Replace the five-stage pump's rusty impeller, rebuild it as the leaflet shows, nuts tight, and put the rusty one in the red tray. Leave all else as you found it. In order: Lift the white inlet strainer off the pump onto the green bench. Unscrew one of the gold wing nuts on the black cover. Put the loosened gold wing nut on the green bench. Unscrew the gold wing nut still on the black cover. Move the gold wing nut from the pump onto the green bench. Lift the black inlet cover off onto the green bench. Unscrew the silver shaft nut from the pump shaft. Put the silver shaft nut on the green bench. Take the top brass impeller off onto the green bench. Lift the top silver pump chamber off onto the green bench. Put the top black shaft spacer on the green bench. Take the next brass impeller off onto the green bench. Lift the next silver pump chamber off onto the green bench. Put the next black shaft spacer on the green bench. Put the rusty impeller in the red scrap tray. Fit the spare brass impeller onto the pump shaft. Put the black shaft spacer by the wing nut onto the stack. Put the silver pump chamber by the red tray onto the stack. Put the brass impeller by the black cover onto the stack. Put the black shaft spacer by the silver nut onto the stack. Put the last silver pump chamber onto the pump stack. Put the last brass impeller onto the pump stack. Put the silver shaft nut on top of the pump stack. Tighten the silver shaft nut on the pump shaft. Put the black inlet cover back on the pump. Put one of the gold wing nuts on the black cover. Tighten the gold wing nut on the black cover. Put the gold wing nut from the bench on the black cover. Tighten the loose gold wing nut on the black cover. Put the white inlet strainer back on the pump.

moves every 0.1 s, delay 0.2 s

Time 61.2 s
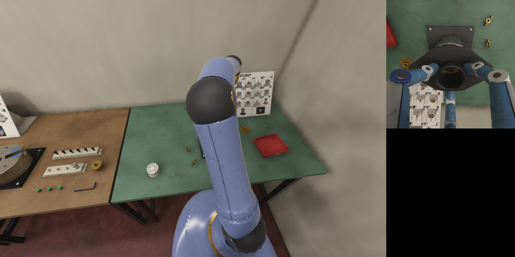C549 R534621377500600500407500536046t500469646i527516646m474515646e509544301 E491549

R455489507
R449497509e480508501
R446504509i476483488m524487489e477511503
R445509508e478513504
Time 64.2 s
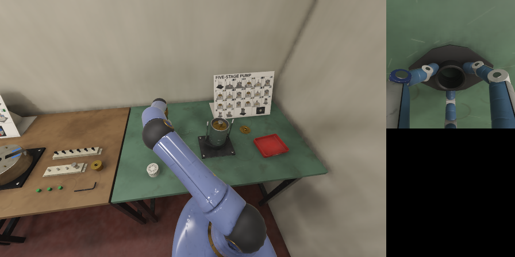C549 R459681390500600500407500536045t500469646i528515646m474515646e475586316 E491549

R500501499t500511497i487492495m512493496
Rt500501500i500499500m501500500
Rt500499500i501500500m499500500
Rt500498500i501500500m499500500
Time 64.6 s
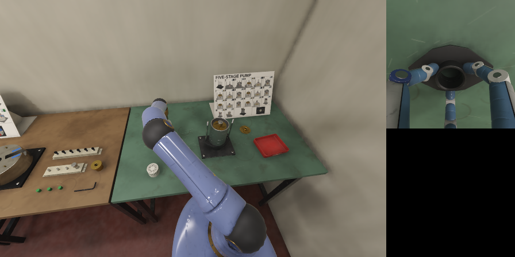C549 R459681390500600500407500536048t500468646i528516646m472516646e475586316 E491549

Rt500498500i502501500m499500500
R500499500t500498500i502501500m499501500
R500487500t500493500i506504500m494504500
R500474500m493505500
R501469500m495504500e501487493
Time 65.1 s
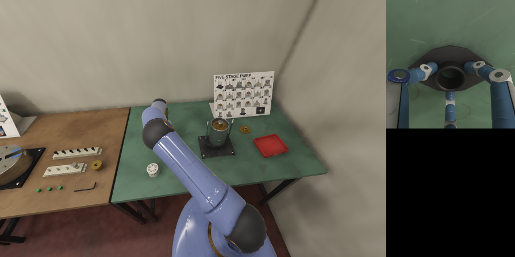C549 R459681389500600500407500536052t500466646i530517647m471516646e475586316 E491549

R501472500
R500483500
hold
hold
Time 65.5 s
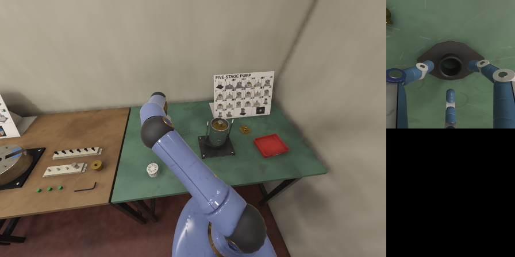C549 R459670390500600500407500536065t500459646i535520647m465521646e475581314 E491549

hold
R505493499500511500500t500503500i498499500m502499500
R511485498500523500500t500508500i493496500m507496500
R518476497500538500500t500511500i490494500m510494500
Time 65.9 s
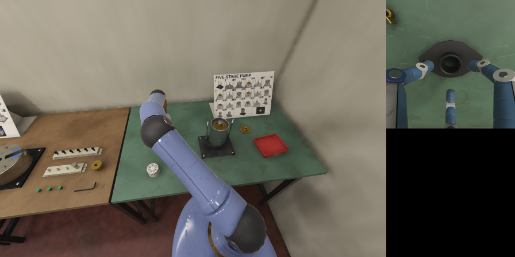C549 R459669389500600500407500536065t500459646i535521647m465521646e476580313 E491549

R523470497500548500500t500505499i493496499m507496499
R526466497500555500500t500520493i475486489m524486490e501486489
R527464496499556500500t500502500i498499500m502499500e500489489
R527464496499557500500t500510497i487493495m512492495e501489490
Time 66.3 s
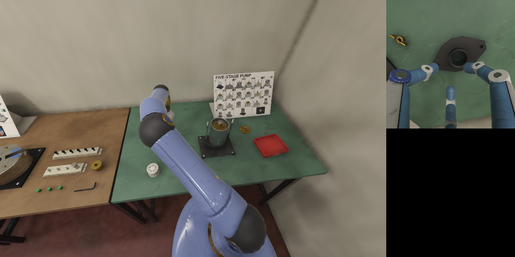C549 R467658388500600501443499582045t500469646i526515646m474515646e477573309 E491549

R527465495499557500500t500493504i510505505m491505505e502489491
R528465496500557500500e502490492
R528465496500557500500e503492494
R528467496499557500500m496502501e503494496
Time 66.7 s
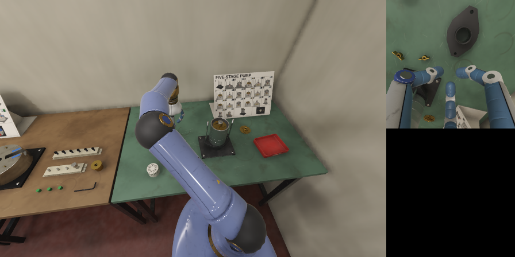C549 R477645387500600500512500599024t500478644i516510643m484509643e477569306 E491549

R529470495499557500500t500499500i501501500e502496498
R531474495500557500500e501497499
R534478495500557500500e501499501
R537483494499557500500e502501504
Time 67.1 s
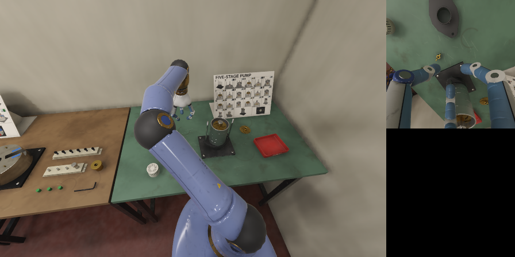C549 R489631385500600500581500558041t500472647i525514647m475514647e478566303 E491549

R539488494499557500500e502504506
R541493494500557500500e501506508
R544497494500557500500e501508511
R545499493500557500500e503509514
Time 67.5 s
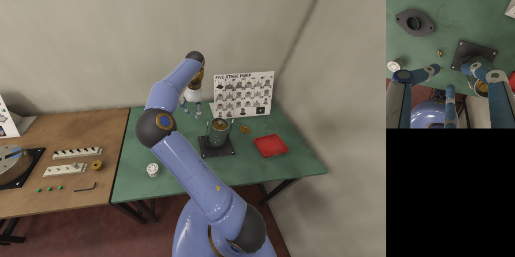C549 R504623382500600500598500479041t500471647i525514646m475514647e479566304 E491549

R544501493499556500500e504511516
R542502493499555500500e505512517
R539505494500550500500e506513518
R530514495500538500500
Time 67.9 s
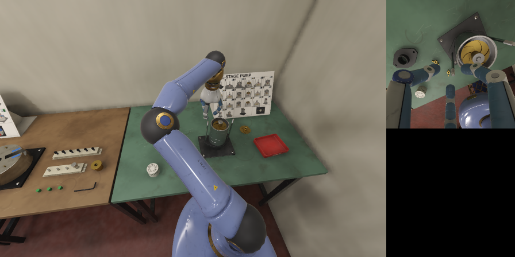C549 R522623379499600500551500414041t500471647i525514646m475514647e480569310 E491549

R519522497500524499500
R508526499500511499500
R502525499
R500515499
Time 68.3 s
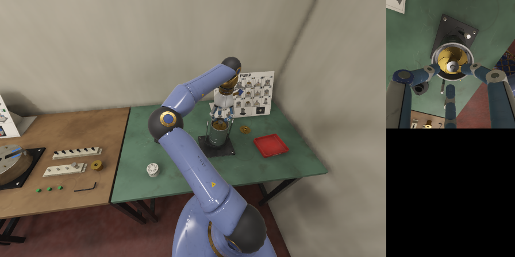C549 R535628377499600500496500400041t500471647i525514646m475514647e481575316 E491549

R500505500500500500500
hold
R500500500
Rt500503500i498499500m503499500
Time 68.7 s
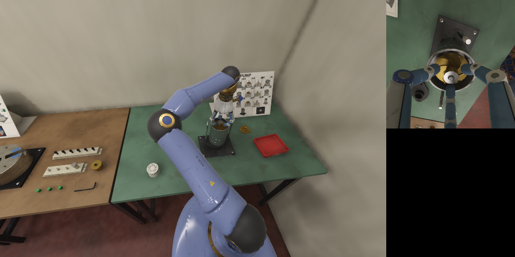C549 R536635377500600500493500400041t500471647i525514646m475514647e480577317 E491549

Rt500509500i493496500m507496500
Rt500513500i490494500m511494500
Rt500512500i490494500m511494500
Rt500506500i495497500m505497500
Rt500504497i495497497m506497496
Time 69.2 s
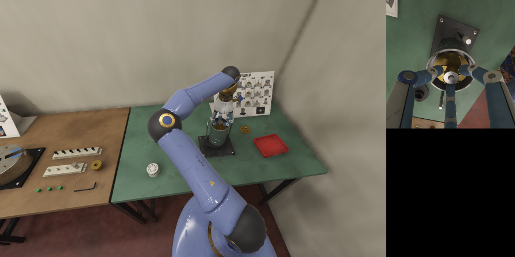C549 R536635377500600500494500400028t500479647i519511647m481511647e480577317 E491549

Rt500511493i486492491m514492491
Rt500517490i478488486m522487486
R500499500500496500500t500518491i477487486m523487486
R500499500500477499500m523487486e501496498
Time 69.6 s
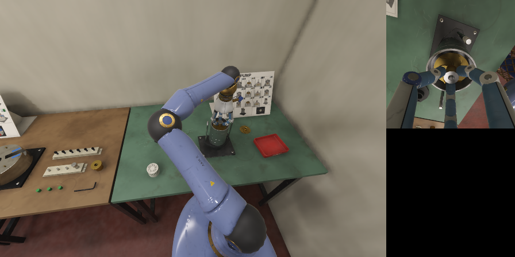C549 R535635377500600500494500400021t500483646i517510646m483510646e480577317 E491549

R500499500500456499500t500517491
R500499500500445499500i479487487
R500499499500443500500m524489486e508482493
R500499499500442500500
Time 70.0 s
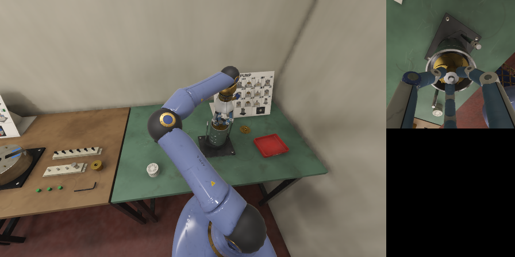C549 R536635377500600500525500403020t500483646i516510646m483509646e481575316 E491549

R501499500500442499500
R501499500500443499500e510482493
R501499500500443499500
R501499500500443500500
